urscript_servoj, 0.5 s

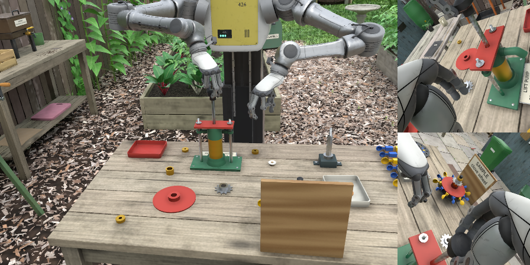R joints 83 47 -76 101 -110 54 -142, 598 1 309, 0 0 -100, 77 64 0, 31, tips 14 25 134, 26 73 135, 6 72 135, -11 46 60. L joints 43 64 -60 131 45 -57 40, 551 177 218, 0 0 -100, -77 64 0, 69, tips 12 -8 134, 26 -93 135, 7 -93 135, -11 -43 71. Torso joints 841. Base. Camera 1781 307 754, -86 -27 -44, -26 96 -7
servoj([1.4533, 0.8229, -1.3228, 1.7657, -1.9251, 0.9489, -2.4716]) # right
rq_move(179) # right
set_thumb([0.014, 0.025, 0.134]) # right
set_index([0.026, 0.073, 0.135]) # right
set_middle([0.006, 0.072, 0.135]) # right
set_ring([-0.011, 0.046, 0.060]) # right
servoj([0.7508, 1.1239, -1.0394, 2.2824, 0.7799, -0.9920, 0.6965]) # left
rq_move(86) # left
set_thumb([0.012, -0.008, 0.134]) # left
set_index([0.026, -0.093, 0.135]) # left
set_middle([0.007, -0.093, 0.135]) # left
set_ring([-0.011, -0.043, 0.071]) # left
set_torso([0.841])
set_base([0.000, 0.000, 0.0000])

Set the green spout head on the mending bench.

servoj([1.4911, 0.8387, -1.3007, 1.7645, -1.8669, 0.9788, -2.4959]) # right
rq_move(216) # right
set_thumb([0.018, 0.068, 0.116]) # right
set_index([0.023, 0.052, 0.128]) # right
set_middle([0.006, 0.052, 0.126]) # right
rq_move(85) # left
set_index([0.025, -0.093, 0.135]) # left
set_middle([0.007, -0.094, 0.135]) # left
set_ring([-0.011, -0.043, 0.070]) # left
set_base([0.000, 0.000, 0.0004])
